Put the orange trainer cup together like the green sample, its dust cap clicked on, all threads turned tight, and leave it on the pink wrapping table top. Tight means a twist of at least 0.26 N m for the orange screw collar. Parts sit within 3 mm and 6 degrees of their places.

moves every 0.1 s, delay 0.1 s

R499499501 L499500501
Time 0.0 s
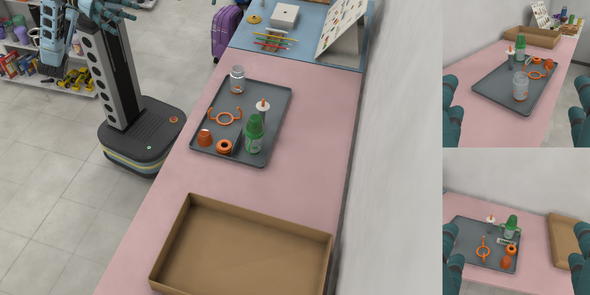C550 R429656500591532472479475405112t519434631i519566631m481566631r481434631e353710517 L508698605517524405402500483112t519566631i519434631m481434631r481566631e448732689

B500497501
B502491505
L499499500 B504482511
B505472516
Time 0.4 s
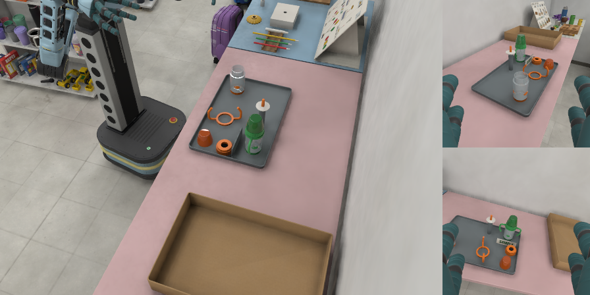C550 R431655497591532474481475405112t519434631i519566631m481566631r481434631e354710513 L507698603519524405402499480112t519566631i519434631m481434631r481566631e445732686

B507463520
B509455524
B510449528
B511444531
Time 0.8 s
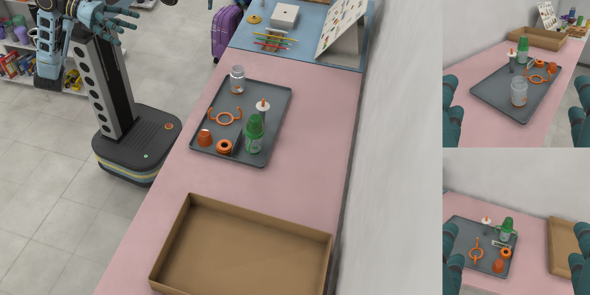C550 R433656483593532480488475404112t519434631i519566631m481566631r481434631e356710493 L503698594525524406403500474112t519566631i519434631m481434631r481566631e435732673

R499500500 B512440533
B513437535
B513436536
B513436536
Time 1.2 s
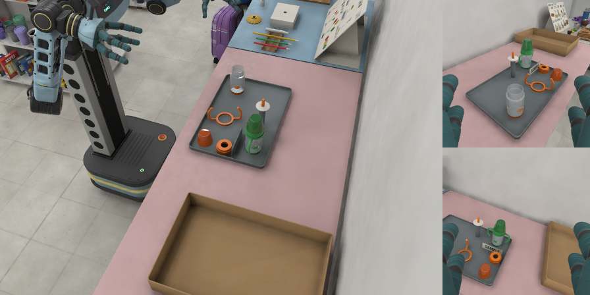C550 R442656460594532491499476403112t519434631i519566631m481566631r481434631e363710465 L497698579536525410407500463112t519566631i519434631m481434631r481566631e423732652

B513437535
B513440533
B511444531
B510450528
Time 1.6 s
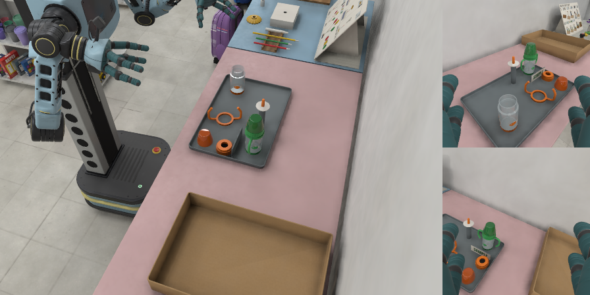C550 R450656443595532499508476403112t519434631i519566631m481566631r481434631e372710438 L495698566544525413411500455112t519566631i519434631m481434631r481566631e412732630

B509457524
B507464520
B505472515
B503482510
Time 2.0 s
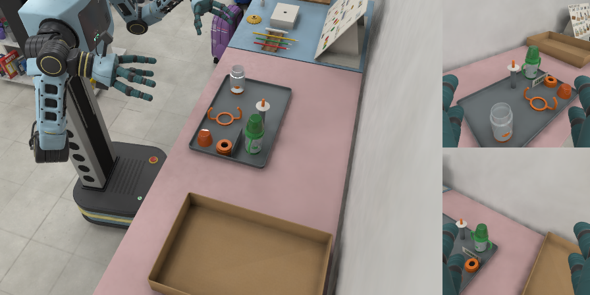C550 R456656432595532505514476404112t519434631i519566631m481566631r481434631e378710422 L493698558549525416414500449112t519566631i519434631m481434631r481566631e407732616

B502491505
hold
hold
hold
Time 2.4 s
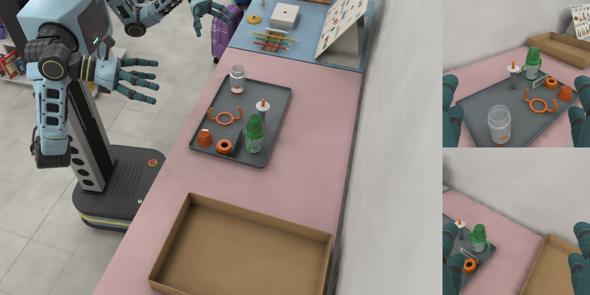C550 R457656431595532506514475404112t519434631i519566631m481566631r481434631e380710420 L493698557550525417414500449112t519566631i519434631m481434631r481566631e407732614

hold
R502504502501499501500t500502500i500498500m500498500r500502500 L499502499502499502500t500498500i500503500m500503500r500497500
R507509506502499503500t500512500i500488500m500488500r500512500 L499507500505498505500t500488500i500512500m500512500r500488500
R515518513504498506500 L499514501511496509500t500488500i500512500m500512500r500488500
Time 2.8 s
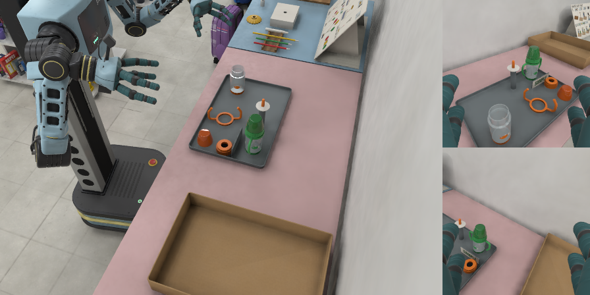C550 R458657432594533507516477404102t519441632i519559632m481559632r481441632e380710420 L493700557550529418415499448102t519559632i519441632m481441632r481559632e407732615

R522528519506496509500t500511500i500489500m500489500r500511500 L498521500516495513500t500489500i500511500m500511500r500489500
R528538525508495511500t500511499i500490499m500490499r500510499 L498528499521493517500t500490500i500511500m500511500r500489500
R531546530510494513500t500511500i500489500m500489500r500511500 L498533499524490518500i500512501m500512501r500488501e523488512
R531551535510494515500t500511500i500489500m500489500r500511500 L498536500522487514500t500497500i500503500m500503500r500497500e513493507
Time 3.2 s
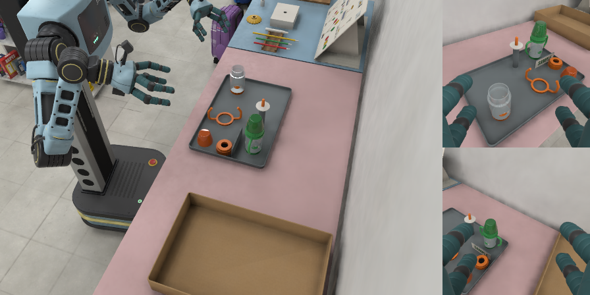C550 R467670440589544515523488403076t519455631i519547631m481547631r481453631e379710420 L493709557549554431420497440078t519547631i519454632m481454632r481546632e412729619

R529554538509494516500t500512500i500488500m500488500r500512500 L498538500516484507500t500493500i500510500m500510500r500490500
R525555541508494516500t500512500i500489500m500489500r500511500e508501502 L497540500506484497500t500482499i500526497m500526497r500474497
R521556543507495516500t500512500i500489500m500489500r500511500e510503504 L496541500496485487500t500495500i500507500m500507500r500493500
R516556545507495515500t500512500i500488500m500488500r500512500e512505506 L495542500487487480500t500506499i500492499m500492499r500508499
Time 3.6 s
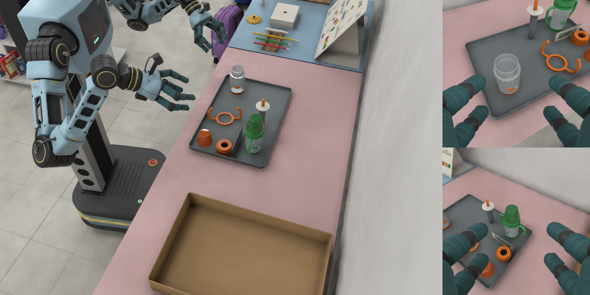C550 R476688452579557525529501404048t519470631i519534631m481534631r481466631e381710421 L493722556561556444431502428054t519537631i519467631m481467631r481533631e405730619

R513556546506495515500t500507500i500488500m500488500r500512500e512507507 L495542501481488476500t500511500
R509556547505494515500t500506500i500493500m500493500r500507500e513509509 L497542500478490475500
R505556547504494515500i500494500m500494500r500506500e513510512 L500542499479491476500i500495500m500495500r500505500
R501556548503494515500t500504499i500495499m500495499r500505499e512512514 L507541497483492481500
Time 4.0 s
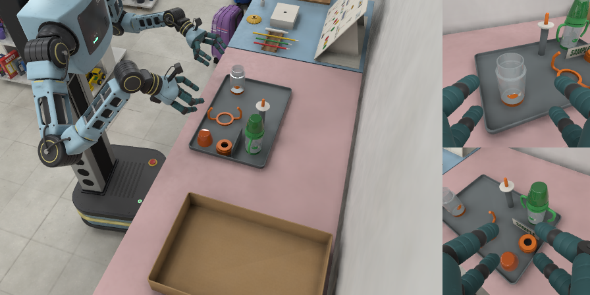C550 R479704465568566531533510406033t519477631i519525632m481525632r481475632e385713423 L493733555575529441438502422075t519546631i519455631m481455631r481545631e382731617

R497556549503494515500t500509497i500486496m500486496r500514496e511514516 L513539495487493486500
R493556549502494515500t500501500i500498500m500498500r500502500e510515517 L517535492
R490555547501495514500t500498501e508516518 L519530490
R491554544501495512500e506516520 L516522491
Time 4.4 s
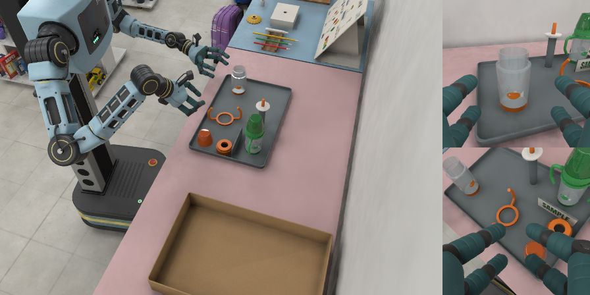C550 R477722480555575537536518409023t519480631i519519631m481519631r481481631e388718429 L498744552581513443442500418077t519546631i519453631m481453631r481547631e386731620

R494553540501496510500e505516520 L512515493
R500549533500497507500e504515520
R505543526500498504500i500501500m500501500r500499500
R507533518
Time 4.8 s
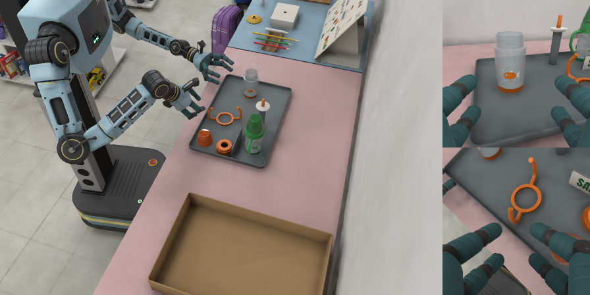C550 R477740492546580539538522410027t519478631i519522631m481522631r481478631e390722435 L501748550581513443443500418077t519546631i519453631m481453631r481547631e390731619

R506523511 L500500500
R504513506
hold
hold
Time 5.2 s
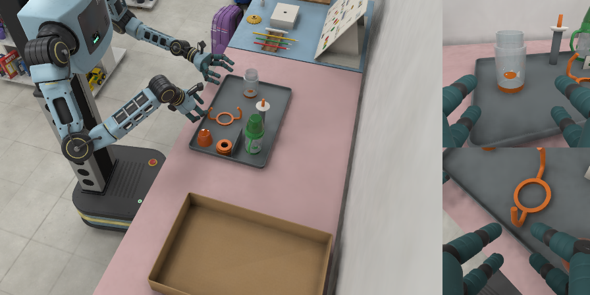C550 R479744495546580539538522410028t519478631i519522631m481522631r481478631e390724437 L501748550581513443443500418077t519546631i519453631m481453631r481547631e390731619

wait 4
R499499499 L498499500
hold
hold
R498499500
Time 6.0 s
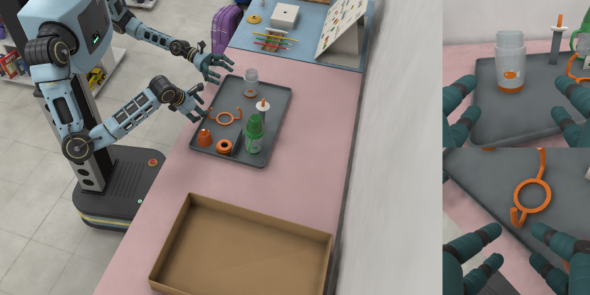C550 R479744494546580539538522410028t519478631i519522631m481522631r481478631e390724437 L501748550581513443443500418077t519546631i519453631m481453631r481547631e390731619

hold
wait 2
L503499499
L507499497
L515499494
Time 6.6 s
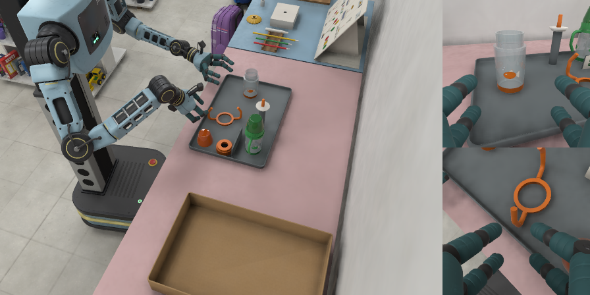C550 R479744494546580539538522410028t519478631i519522631m481522631r481478631e390724437 L501748550581513443443500418077t519546631i519453631m481453631r481547631e391732619

L521499491499500500500
L526499489
L527499488
L523499491
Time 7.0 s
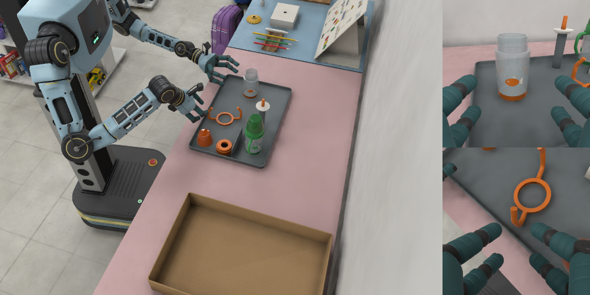C550 R479744494546580539538522410028t519478631i519522631m481522631r481478631e390724437 L509748547581512443443500418077t519546631i519453631m481453631r481547631e398733615

L516499493
L509499496
hold
hold
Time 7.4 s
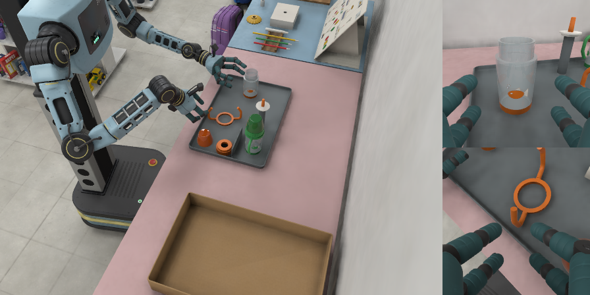C550 R479744494546580539538522410028t519478631i519522631m481522631r481478631e390724437 L514748545581512443443500418077t519546631i519453631m481453631r481547631e402733613

hold
hold
R501501501t500505500i500494500m500494500r500506500 L502500499t500498500i500503500m500503500r500497500
R502503503 L505500496500500499500t500494500i500509500m500509500r500491500
R504507505t500505500 L510501492t500498500i500502500m500502500r500498500
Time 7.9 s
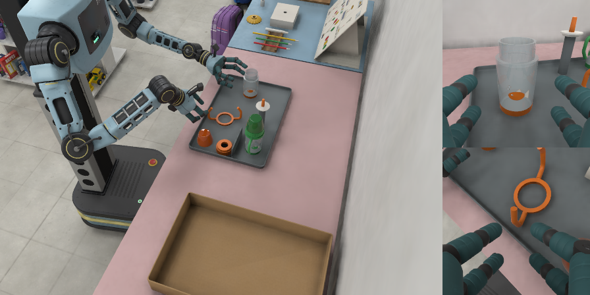C550 R479744495546580539538522410023t519481631i519520631m481520631r481480631e390724437 L514748545581512443443500418075t519545631i519455631m481455631r481545631e403733613

R505510507t500504499i500494498m500494498r500506498 L515502489t500494500i500509500m500509500r500491500
R506513508t500501500i500499500m500499500r500501500 L519503486t500499500i500499500m500499500r500501500
R507515509 L521503485i500499500m500499500r500501500
R507515508 L520503486t500502500
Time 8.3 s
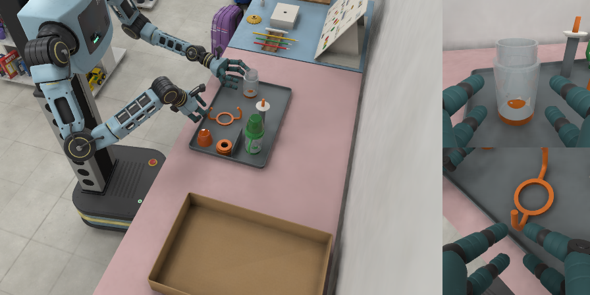C550 R481748497546580539538522410015t519484631i519515631m481515631r481485631e391725440 L520749540581511443443500418066t519541631i519459631m481459631r481541631e410733610

R507513507 L518502487
R505509506 L514501490
R503506504 L509500493
R501503502
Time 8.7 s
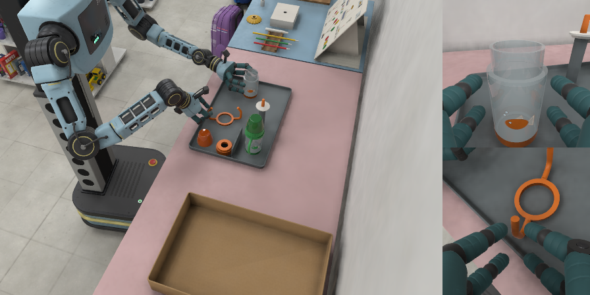C550 R483752499546580539538522410016t519484631i519516631m481516631r481484631e393726441 L526750537581511443443500418068t519542631i519458631m481458631r481542631e416731607

L502500499
hold
hold
L499499500
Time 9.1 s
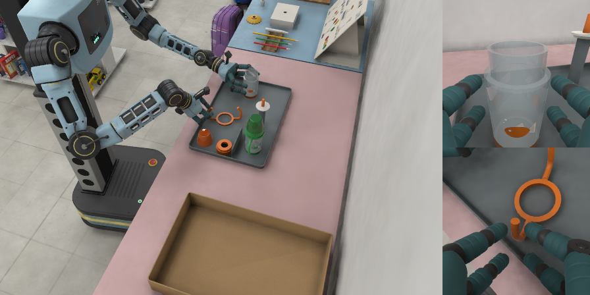C550 R483753499546580539538522410016t519484631i519516631m481516631r481484631e393726442 L526750536581512443443500418068t519542631i519458631m481458631r481542631e417731607

hold
hold
R499500501t500505500i500495500m500495500r500505500 Lt500495500i500505500m500505500r500495500
L499499499
Rt500505500i500495500m500495500r500505500 Lt500495500
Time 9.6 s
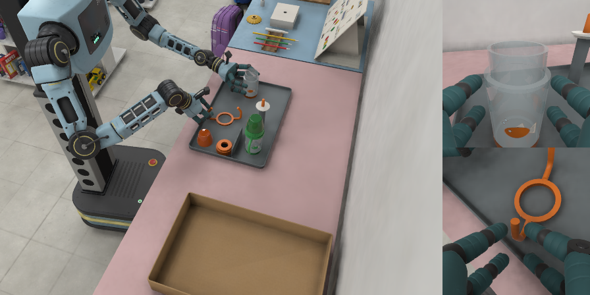C550 R483753499546580539538522410012t519486631i519514631m481514631r481486631e393726442 L526750536581512443443500418064t519540631i519460631m481460631r481540631e416731607

R500500500t500505500i500495500m500495500r500505500 Lt500495500i500505500m500505500r500495500
Rt500501500i500499500m500495500r500505500 Lt500495500i500505500m500505500r500495500
Rm500495500r500505500 Lt500495500i500505500m500505500r500495500
Rt500503499i500495498m500498499r500502499 Lt500499500i500501500m500501500r500499500
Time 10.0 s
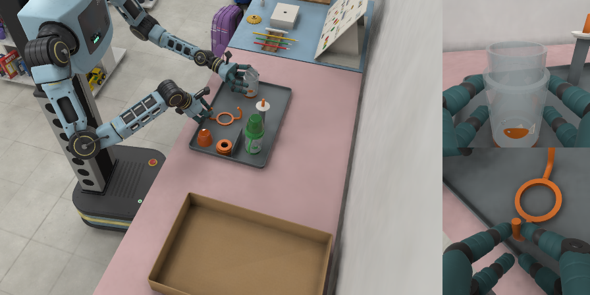C550 R484753499546580539538522410007t519489632i519512632m481507631r481493631e393726442 L526750536581512443443500418056t519535631i519463631m481465631r481535631e416731606

Rt500508497i500489496m500493496r500507496 Lt500496499i500507499m500507499r500493499
Rt500512495i500484493m500487493r500513493 Lt500491499i500514498m500514498r500487498
R499499501t500512494i500482491m500486492r500514492 Lt500488498i500519497m500518497r500482497
R499495501 L499496500
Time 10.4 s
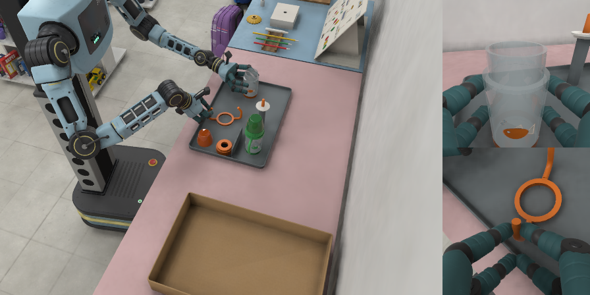C550 R484753499546580539538522410003t519491631i519510631m481506630r481494630e393726442 L526750536581512443443500418053t519534631i519465631m481466631r481534631e416731606

R499489500t500511495m500487493r500513493 L499491500
R500479499502501501500 L499482500
R501471498506502503500e508498501 L498473500
R505465495514505506500 L495466498499502502500
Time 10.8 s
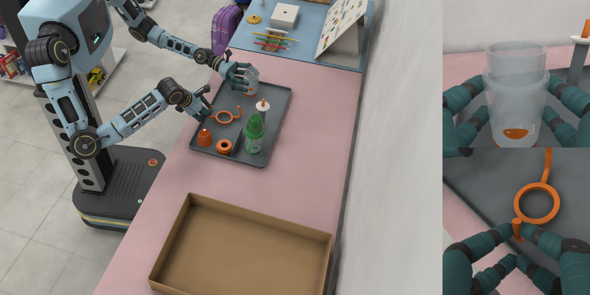C550 R484746499545579541536526411003t519491631i519510631m481506630r481495630e394725441 L526744536581512443442500418053t519534631i519465631m481466631r481534631e414733604

R509464492521507510500 L490463496497504504500
R514467489529510515500 L482462492494508507500
R517471487535512519500 L475464488491512510500
R519473485537513523500 L468465484488516513500
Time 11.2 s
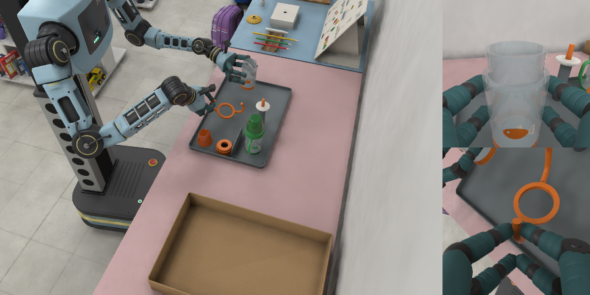C550 R488736496538570560520558421003t519491631i519510631m481506630r481495630e398725443 L521733533575514435436490424053t519534631i519465631m481466631r481533631e411734601

R519475485538513527500e521498513 L463468481486518515500
R519475484537513530500e526495514 L460469479485520516500
R519476485535513532500 L459470478484521516500
R519476485533513534500 L459469478484521516500
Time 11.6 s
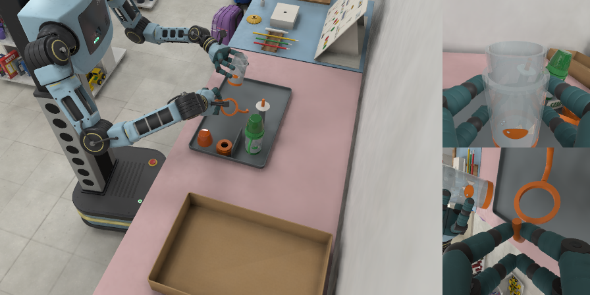C550 R494729492529555579490583446003t519491631i519510631m481506630r481495630e405723446 L510724527560514421427470439053t519534631i519465631m481466631r481533631e411733606

R519476486532513535500 L459469478484521516500
R519476486530513537500 L459470478484521517500
R518476486529513538500 L460471477484521516500
R518476486528514538500 L465474477486519515500
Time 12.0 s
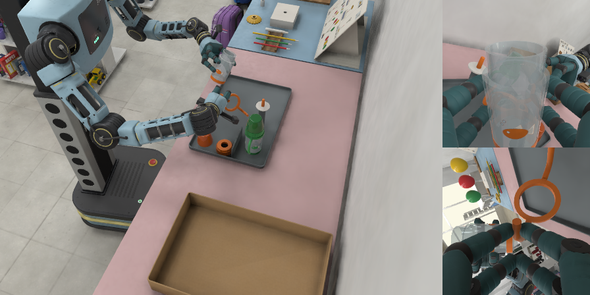C550 R501721487522533592445582484003t519491631i519510631m481506630r481495630e414719448 L496714519536508407424445466053t519534631i519465631m481466631r481533631e412733607

R518476486527514538500e519488507 L471477476488516512500
R518476486527515538500 L481483474491512509500
R518476486527515539500 L489489473494508506500
R518476487528516538500 L497494472
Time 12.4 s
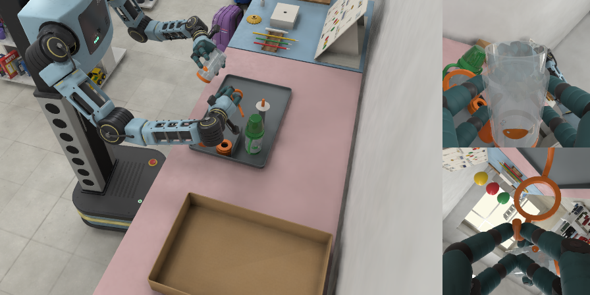C550 R507713482527515595416552516003t519491631i519510631m481506630r481495630e419716450 L490709510524502403426435481053t519534631i519465631m481466631r481533631e415733604

R518477487529516537500 L502497472e512499478
R517477487530517536500 L504498471
R517476487532517535500 L505499471
R516476487533517533500 L505499471
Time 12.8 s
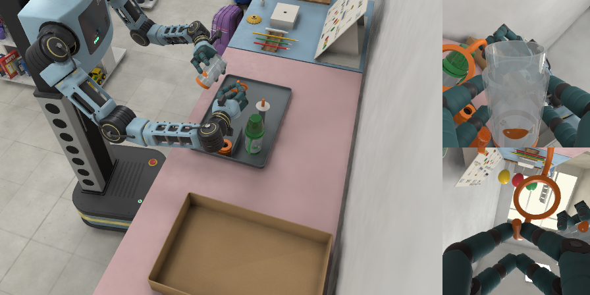C550 R514705478542498591409506542003t519491631i519510631m481506630r481495630e418716452 L491708501523501403427434482053t519534631i519465631m481466631r481533631e418732597

R516476487535517531500e493513515 L506500472
R516477487537516529500 L506499472
R516477488539515527500 L506499473
R515478489538514523500 L505499474
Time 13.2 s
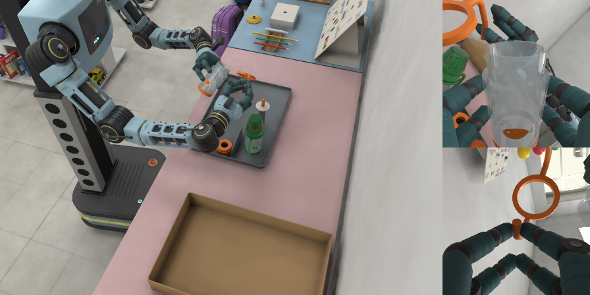C550 R519698474558483580421465550003t519491631i519510631m481506630r481495630e416721456 L493708493523501403427434482053t519534631i519465631m481466631r481533631e422731591

R513480490534512518500 L504499477
R510485493527510513500 L503500483
R507489495520507508500 L502499488
R504494498512504505500
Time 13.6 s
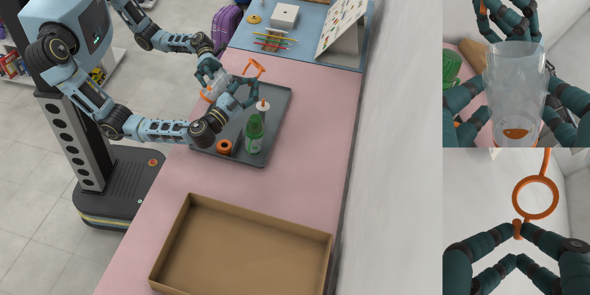C550 R523693470571470564436436542003t519491631i519510631m481506630r481495630e414724462 L495708486523501403427434482053t519534631i519465631m481466631r481533631e425729586

hold
hold
hold
hold
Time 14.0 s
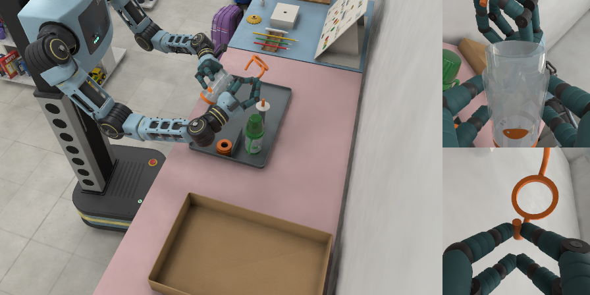C550 R524692470572469562437434540003t519491631i519510631m481506630r481495630e413724463 L495708485523501403427434482053t519534631i519465631m481466631r481533631e425729585

hold
hold
R498499502
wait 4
R494499501
R487500501501499499500
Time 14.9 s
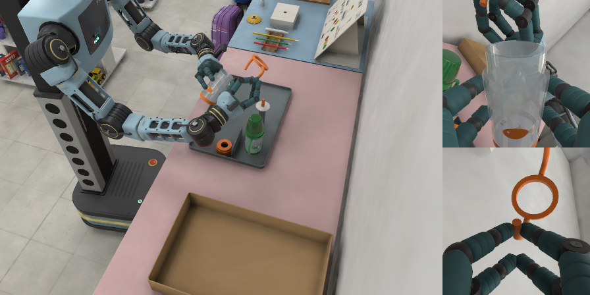C550 R524692470572469562437434540003t519491631i519510631m481506630r481495630e413724463 L495708485523501403427434482053t519534631i519465631m481466631r481533631e425729585

R476502501501498498500t500510496i500482491
R465504500501497497500e478514505
R456507498501497497500e471517506
R452510497501496497500e467517507
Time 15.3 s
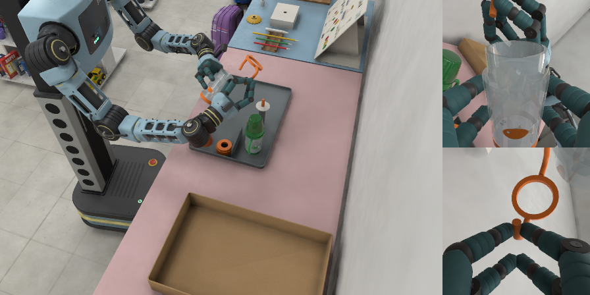C550 R514693470570467563435434538003t519491631i519510631m481506630r481495630e406729464 L495708485523501403427434482053t519534631i519465631m481466631r481533631e425729585

R457513497501497498500
R464514497
R475513498
R484510499
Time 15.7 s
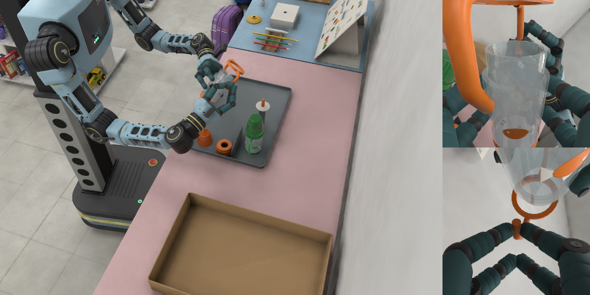C550 R502698469569466564434435536003t519491631i519510631m481506630r481495630e397733466 L495708485523501403427434482053t519534631i519465631m481466631r481533631e425729585

hold
hold
hold
R498500501
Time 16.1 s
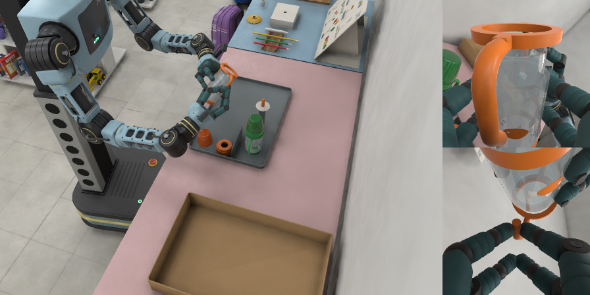C550 R501699469568465564433435536003t519491631i519510631m481506630r481495630e395734466 L495708485523501403427434482053t519534631i519465631m481466631r481533631e425729585

hold
hold
R500498500496497499500
R502497499493494499500
R501497498492493499500
